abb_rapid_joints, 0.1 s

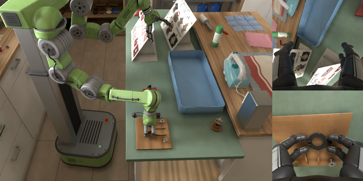R joints 12 -4 58 48 134 129 24, 523 -295 9, 0 0 -100, -14 99 0, 48, tips 19 -32 131, 18 32 131, -18 32 131, -18 -32 131. L joints 6 -16 85 76 116 152 143, 537 243 289, 50 5 -87, -72 -53 -45, 126, tips 18 74 147, 18 -74 147, -18 -74 147, -18 74 147. Torso joints 682. Camera 535 -984 1026, -8 69 -72, 99 12 0
T_ROB_R: MoveAbsJ [12.4,-3.8,57.9,48.4,133.7,128.5,23.7], vmax, fine, tool0;
T_ROB_R: g_MoveTo 48.3;
T_ROB_R: Set_thumb [18.6,-32.2,130.6];
T_ROB_R: Set_index [18.4,32.1,130.6];
T_ROB_R: Set_middle [-18.4,32.0,130.7];
T_ROB_R: Set_ring [-18.4,-32.2,130.5];
T_ROB_L: MoveAbsJ [5.7,-15.5,84.6,75.6,116.2,152.3,143.1], vmax, fine, tool0;
T_ROB_L: g_MoveTo 126.1;
T_ROB_L: Set_thumb [18.4,74.0,146.6];
T_ROB_L: Set_index [18.4,-74.1,146.5];
T_ROB_L: Set_middle [-18.4,-74.1,146.5];
T_ROB_L: Set_ring [-18.4,74.1,146.5];
Set_torso [681.6];

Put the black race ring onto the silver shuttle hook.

T_ROB_R: MoveAbsJ [12.4,-3.9,58.0,48.6,133.7,128.5,23.7], vmax, fine, tool0;
T_ROB_R: g_MoveTo 46.8;
T_ROB_R: Set_thumb [18.6,-29.6,130.6];
T_ROB_R: Set_index [18.4,29.7,130.5];
T_ROB_R: Set_middle [-18.4,29.5,130.7];
T_ROB_R: Set_ring [-18.4,-29.7,130.5];
